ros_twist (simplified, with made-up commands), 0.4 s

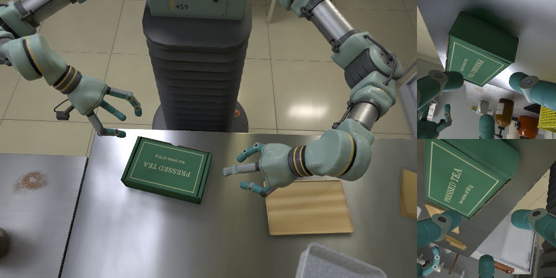R 436 -162 166, 12 61 -79, -98 17 -2, 58, tips 0 -37 146, 32 18 146, -32 18 146. L 561 122 170, -11 -66 -74, 69 49 -54, 53, tips 0 34 146, 30 -17 147, -30 -17 146. Base. Camera 791 48 789, -45 0 -89, -4 100 2

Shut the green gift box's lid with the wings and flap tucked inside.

right_twist: {linear: {x: -0.013, y: -0.106, z: 0.027}, angular: {x: 0.07, y: 0.01, z: -0.02}}
right_gripper: {position: 0.058}
right_thumb: {thumb_x: 0.000, thumb_y: 0.000, thumb_z: 0.000}
right_index: {index_x: 0.000, index_y: 0.000, index_z: 0.000}
right_middle: {middle_x: 0.000, middle_y: 0.000, middle_z: 0.000}
left_twist: {linear: {x: -0.001, y: -0.002, z: 0.000}, angular: {x: 0.00, y: 0.00, z: 0.00}}
left_gripper: {position: 0.053}
left_thumb: {thumb_x: 0.000, thumb_y: 0.000, thumb_z: 0.000}
left_index: {index_x: 0.000, index_y: 0.000, index_z: 0.000}
left_middle: {middle_x: 0.000, middle_y: 0.000, middle_z: 0.000}
cmd_vel: {linear: {x: 0.000, y: 0.000}, angular: {z: 0.000}}
